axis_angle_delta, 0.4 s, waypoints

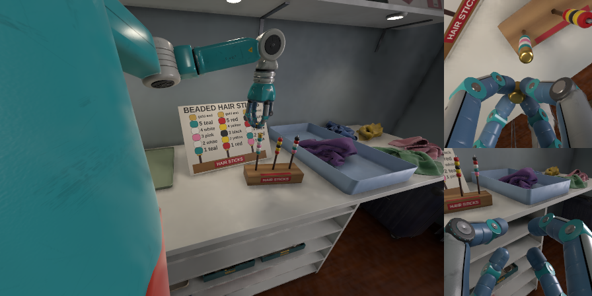R 320 -28 141, 85 53 -1, 38 -61 -70, 30, tips 0 -22 123, 22 0 123, 0 21 123, -22 0 123. L 476 417 242, -1 1 -100, 96 -29 -1, 11, tips 0 12 123, 13 0 123, 0 -13 123, -11 0 123. Base. Head 58 28. Camera 124 77 403, 47 75 -47, 85 -53 0

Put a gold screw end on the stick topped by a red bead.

right position: 0.0 0.0 0.0; rotation: 0.94 0.31 -0.13 0.7; gripper: 2.9; thumb: 0.0 0.0 0.0; index: 0.0 0.0 0.0; middle: 0.0 0.0 0.0; ring: 0.0 0.0 0.0
left position: 6.9 -3.8 0.0; rotation: -0.25 -0.14 0.96 3.8; gripper: 0.0; thumb: 0.0 -0.9 -0.5; index: -1.2 0.0 -0.6; middle: 0.1 1.2 -0.6; ring: 1.3 0.0 -0.7
base: 0.0 0.0 0.0
